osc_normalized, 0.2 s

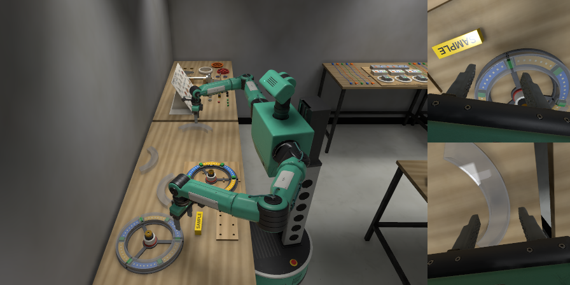R 412 -590 76, 0 0 -100, -27 -96 0, 62. L 578 336 128, 0 0 -100, 66 75 0, 73. Base. Camera 577 1145 1104, -13 -80 -58, -99 17 -1

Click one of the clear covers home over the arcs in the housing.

[0.022, -0.005, -0.166, 0.001, 0.002, -0.007, -0.13, 0.000, 0.000, 0.000, 0.000, 0.000, 0.000, -0.33, 0.000, 0.000, 0.000]
